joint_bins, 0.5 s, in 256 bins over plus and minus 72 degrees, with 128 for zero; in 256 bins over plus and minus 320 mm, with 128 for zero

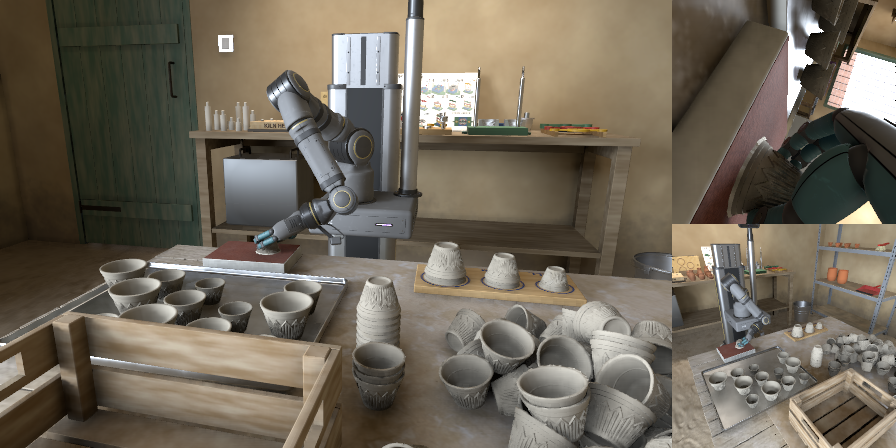R joints 42 52 48 131 70 -96 -87, 362 -149 52, -41 -73 -54, 86 -50 3, 39, tips 12 11 104, 17 64 105, 3 60 105. Torso joints 243. Base. Camera 1384 247 379, -95 -21 -25, -22 98 0

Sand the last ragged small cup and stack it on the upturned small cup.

137 127 122 119 117 140 117 76 128 128 128 128 128 128 128 128 128 128 128 128 128
